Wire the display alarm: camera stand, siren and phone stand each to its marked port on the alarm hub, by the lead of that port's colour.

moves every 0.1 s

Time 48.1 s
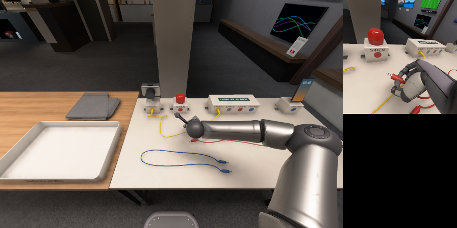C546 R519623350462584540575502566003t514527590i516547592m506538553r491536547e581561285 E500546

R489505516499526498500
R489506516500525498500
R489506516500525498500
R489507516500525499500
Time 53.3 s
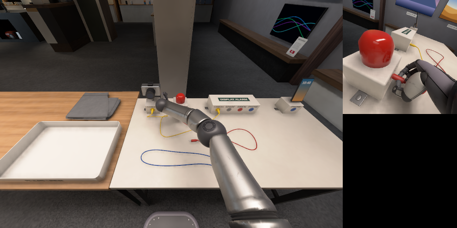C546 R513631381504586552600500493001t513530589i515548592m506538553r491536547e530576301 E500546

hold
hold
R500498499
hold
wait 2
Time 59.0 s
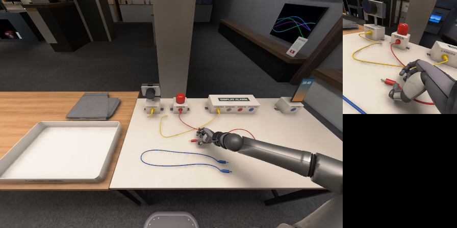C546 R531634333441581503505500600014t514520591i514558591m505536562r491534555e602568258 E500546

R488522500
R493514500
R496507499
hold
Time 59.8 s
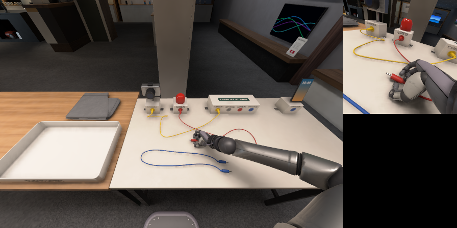C546 R528640333441581504505499600014t514521590i514558591m505537562r492534555e600571262 E500546

Rt500505500
R498502499i500495500
Ri500495500m501500500
Ri500495500
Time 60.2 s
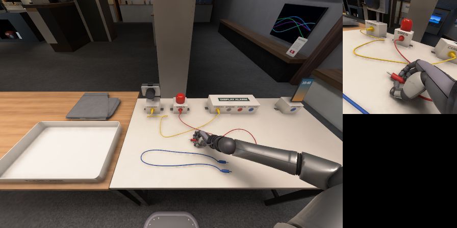C546 R528640333442581504506499600007t515525590i515552592m505537562r492534555e600571262 E500546

Rt500502500i501495500
Rt500502500i501495500
Rt500498500i501495500
R499501499t500503498i500496498
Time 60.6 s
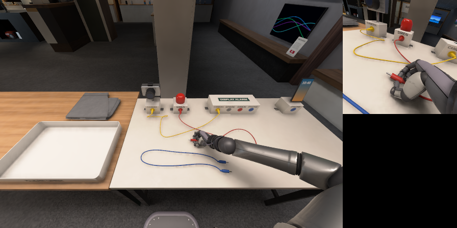C546 R528640333442581504506499600005t515525591i516548592m506537562r492534555e600571262 E500546

R499495499t501514493i502489492m500500498r499500498
R499488501t503523487i504483486m500500497
R499476507r500500497
R499468514t503515492i503486491m500500497
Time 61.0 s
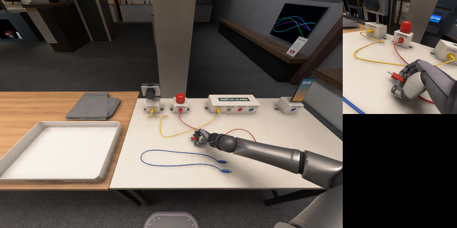C546 R528636334441581503506500600001t514529589i516547590m506537560r492534553e600569261 E500546

R499467519t502514493i502487492r500500498
R499471521t502512494i503488493m500500497r500500498e492478510
R499480516t501508496i501492495r500500498
R499488509m500500497r500500498
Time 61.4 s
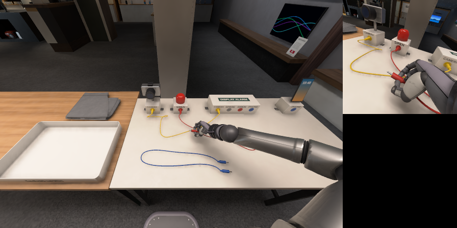C546 R528627340441581503505500600002t514528589i515547591m506537556r492534550e598562264 E500546

Rr500500498
Rm500500498r500501498
hold
Rm500501498r500501498
hold
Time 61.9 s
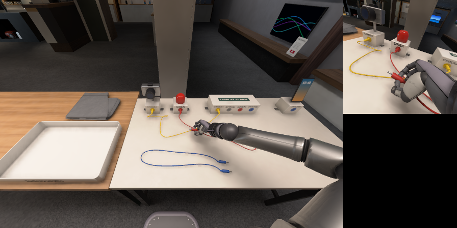C546 R528626340441581503505500600002t514528589i515547591m506538553r492535548e598561264 E500546

B501494500
B502482500
R501500500 B504468500
B505456500
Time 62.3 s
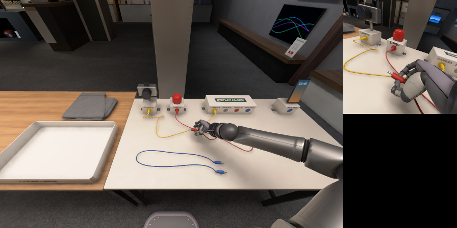C546 R529626340441581504506500600002t514528589i516547591m506538553r492535547e597561264 E500546

B506447500
B507440500
B508436500
B508434500
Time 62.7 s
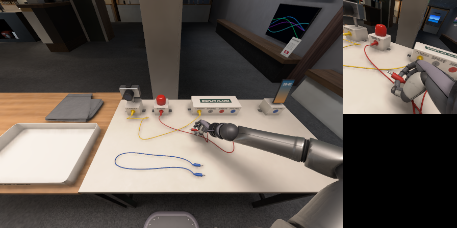C546 R528627340441581503506500600002t515528589i516547591m506538553r492535547e595561264 E500546

B507436500
B507441499
B506449499
B505459500
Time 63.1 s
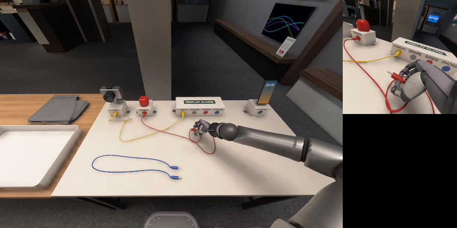C546 R528627340441581503505500600002t515528589i516547591m506538553r492535547e595561264 E500546

B503470500
B502483500
hold
hold
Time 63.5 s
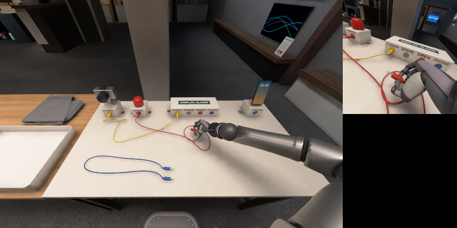C546 R527627340441581503505500600002t515528589i516547591m506538553r492535547e597561264 E500546

hold
hold
hold
hold
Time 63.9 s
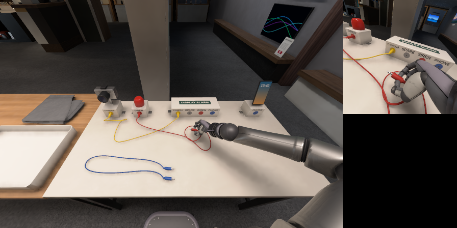C546 R528627340441581503505500600002t515528589i516547591m506538553r492535547e598561264 E500546

hold
hold
R502500501499506499500
R505500504498512499500
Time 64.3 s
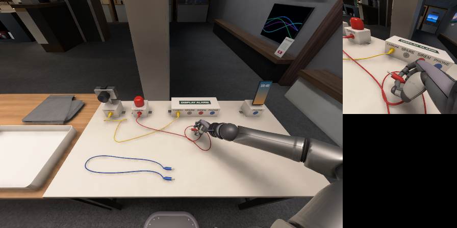C546 R528627341442581504508500600002t515528589i516547591m506538553r492535547e598562264 E500546

R508500505498519498500
R509500506498522498500
R509500507498524498500
R509500507498525498500
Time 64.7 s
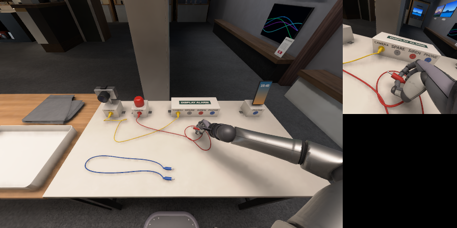C546 R531627343445582515531503595002t515528589i516547591m506538553r492535547e599564264 E500546

R508499507498525498500
R509499507498525497500
R508500507498524497500
R508500507498524497500
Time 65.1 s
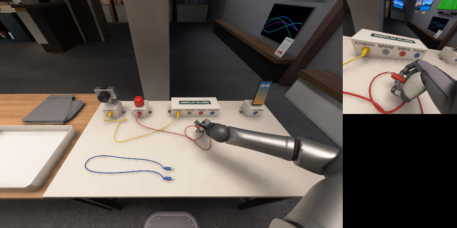C546 R535627346453584527555504584002t515528589i516547591m506538553r492535547e597565267 E500546

R508500507498524497500
R508500507498525497500e488500518
R507500508498525497500
R507501508498525498500
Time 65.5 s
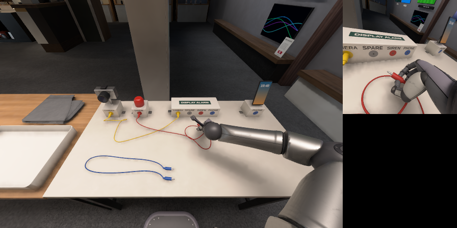C546 R538628348464586536575504566002t515528589i516547591m506538553r492535547e593564273 E500546

R507501509497525498500
R506501509497524498500
R506501509497524497500
R506502509497524497500
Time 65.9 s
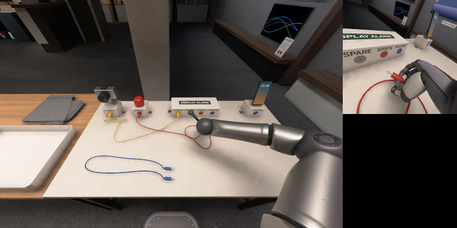C546 R541629351476588541590504544002t515528589i516547591m506538553r492535547e587563280 E500546

R505503510497525497500
R504503510498525497500
R503502511498525497500
R503503510498524497500
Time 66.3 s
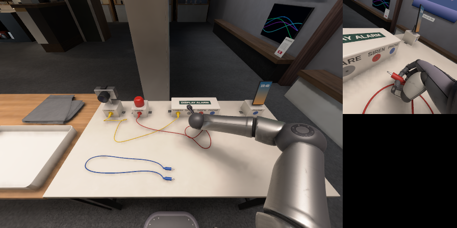C546 R543630355490590543598502518002t515528589i516547591m506538553r492535547e579564287 E500546

R502503511498524498500
R501504512498522498500
R500506514498517498500
R499507515499511499500
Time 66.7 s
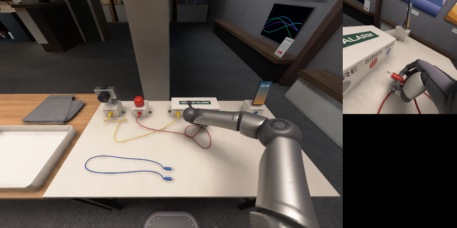C546 R544631359501591542600500496002t515528589i516547591m506538553r492535547e571566292 E500546

R499506512
Rt503509496r500501500
hold
hold
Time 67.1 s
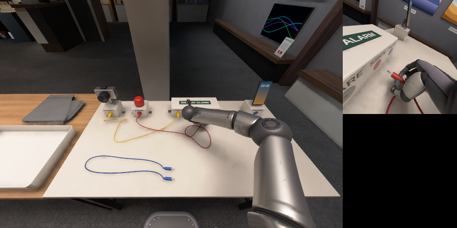C546 R544633361503591542600500493003t516528589i516547591m506538553r492536547e567567294 E500546

R499499500
hold
hold
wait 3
Rt500509496
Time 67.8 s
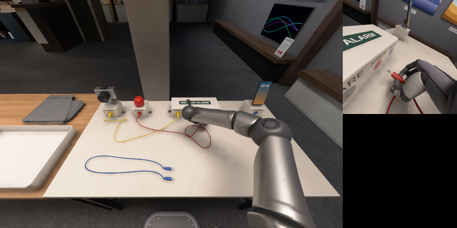C546 R544633362503591542600500493003t516528589i516547591m506538553r492536547e567567294 E500546

hold
R500498499
hold
hold
R499499499
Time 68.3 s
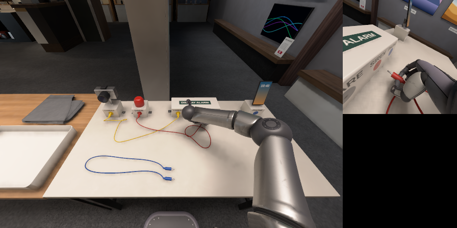C546 R544633362503591542600500493003t516528589i516547591m506538553r492536547e567567294 E500546

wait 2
R500500505
R501500511
R501500515
R500500515
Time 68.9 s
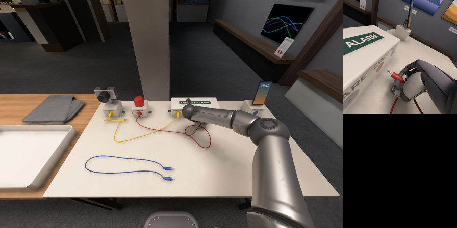C546 R545633364503591542600500493003t516528589i516547591m506538553r492536547e566567295 E500546

R500499512
R499499509
R499498507
R499498506
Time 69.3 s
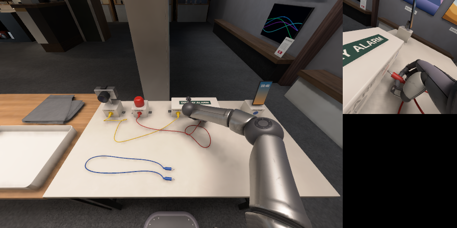C546 R545633368503591541600500493003t516528589i516547591m506538553r492536547e564568296 E500546

R500497505
R500497505
R500497506
R498498507
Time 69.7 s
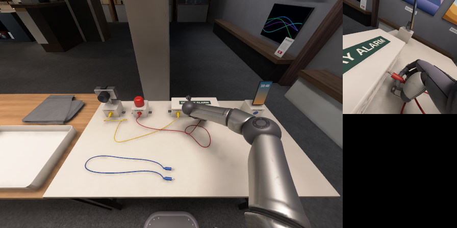C546 R545633370503591541600500493002t515528589i516547591m506538553r492536547e563568297 E500546

R497498509t501511495i502489493
R496499510t502513494i503487492
R496499512t503515492i503485490
R496499511t503517490i503483488
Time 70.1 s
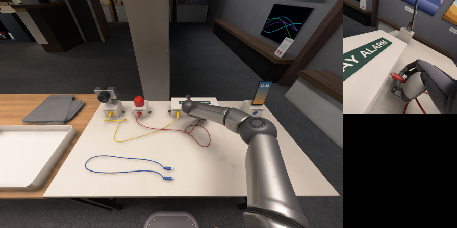C546 R544633372503591541600500492002t514529589i516547590m506538553r492536547e560569298 E500546

R497499511t504519489i504482486
Rt505519489i505481485
Rt505519489i505481486
hold
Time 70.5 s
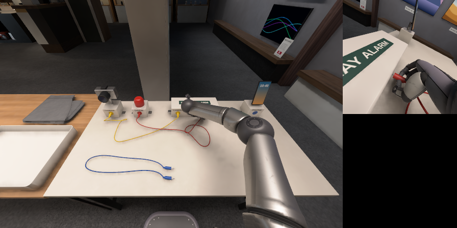C546 R544633373503591542600500492000t513530588i516548590m506538553r492536547e559570299 E500546

R497499508
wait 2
R496500509
R496500511
Rt506520489i505478485
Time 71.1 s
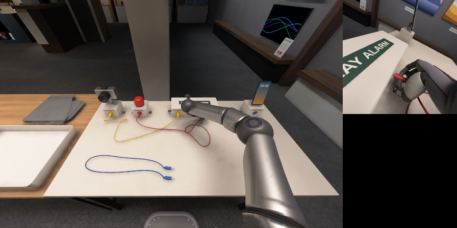C546 R544633374503591542600500492000t512531587i515548590m506538552r492536547e559570299 E500546

hold
hold
Rt506519489i506476482
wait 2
R499498503
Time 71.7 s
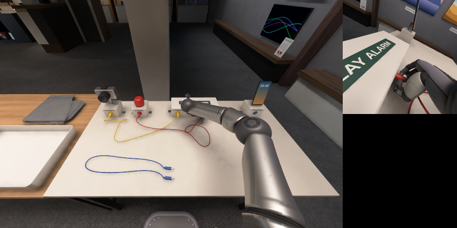C546 R544633374503591542600500492000t512532587i515549593m506539552r492536547e558570299 E500546

R501497500
R502497498
R502497497
Rt506520488
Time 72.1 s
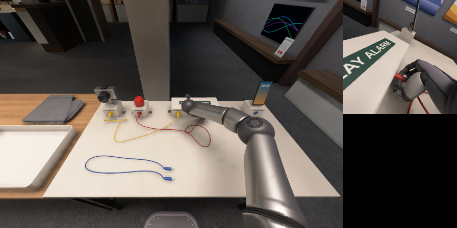C546 R545633373503591542600500493000t512532588i515547592m506538552r492536547e560569298 E500546

hold
hold
hold
R501496498t505518489i505479483m500499501
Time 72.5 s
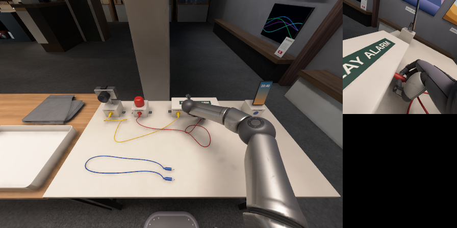C546 R545633373503591541600500493000t513531588i515547592m506538552r492536547e560569297 E500546

Rt503508497i502490492m500499504r500498503
Rt502495502i500505498m500499505r500498506
R500495497t501490504i498510499m500499505r500499505
R500488492500501500500t501489504i496511499m499500505r500499506e507498498
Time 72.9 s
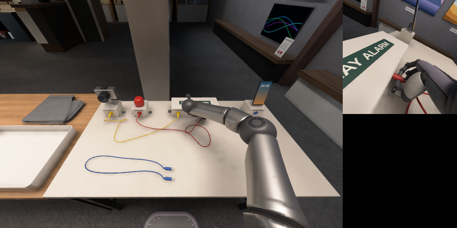C546 R545632372503591542600500493006t514526590i516552591m506537557r492534552e561569297 E500546

R498482485500502500500t501492501i497508500m499500505r500499505e512493495
R492475474501508499500t500498499i499502500r500500503
R485472465501514498500m500500502
R477477460502520498500
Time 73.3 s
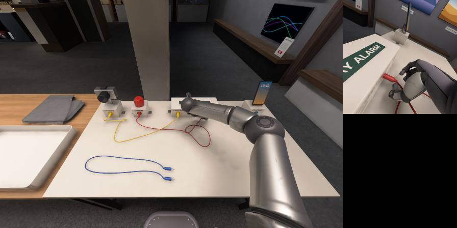C546 R543626366506591542599500486015t514520591i514559591m505537562r492534556e563566296 E500546

R471483458502523497500e481486505
R467490458502525497500e471483507
R465494459502526497500e464482508
R464496459502526497500e461482507
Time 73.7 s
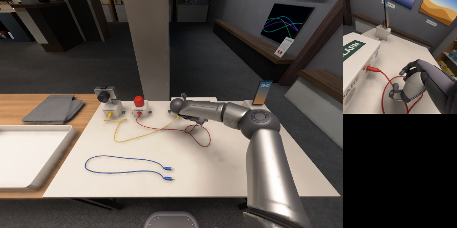C546 R535621354519589541592498462015t514520591i514558591m505537562r492534556e557561298 E500546

R464497459502526497500e461483505
R465497459502526497500e460485504
R465497459501526497500e460484501
R465498460502526497500e460487500
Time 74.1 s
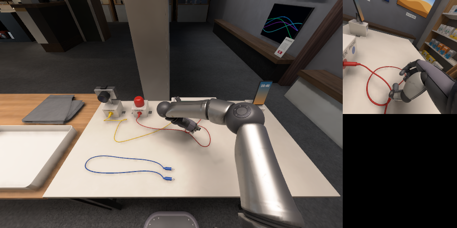C546 R524621341532588536578497438015t514520591i514558591m505537562r492534556e545556299 E500546

R465500460502526497500e460487498
R465502460502526497500e460489496
R465503460502526497500e461490495
R465505460502526497500e464494494
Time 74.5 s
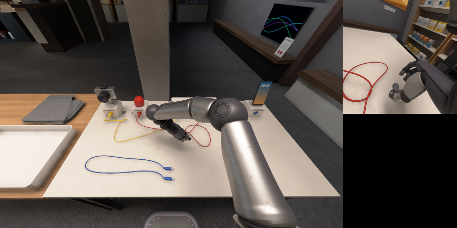C546 R514621328544586527558496419015t514520591i514558591m505537562r492534556e532552298 E500546

R465507461502526497500e471501496
R465508461502526498500e476506498
R466509461502526498500
R466509461502526498500
